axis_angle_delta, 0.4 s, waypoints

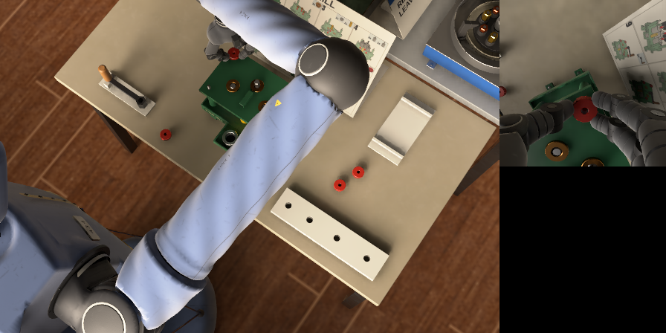R 730 34 982, -1 0 -100, 87 -50 -1, 20, tips 0 -22 176, 15 20 177, -15 21 177. Base. Camera 196 -504 2509, 19 20 -96, 59 -81 -5

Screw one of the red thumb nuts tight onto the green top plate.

position: 0.2 0.2 -0.3; rotation: 0.00 0.00 -1.00 46.2; gripper: 0.5; thumb: 0.0 1.8 -0.8; index: 0.0 -1.4 -0.5; middle: 0.0 -1.4 -0.5
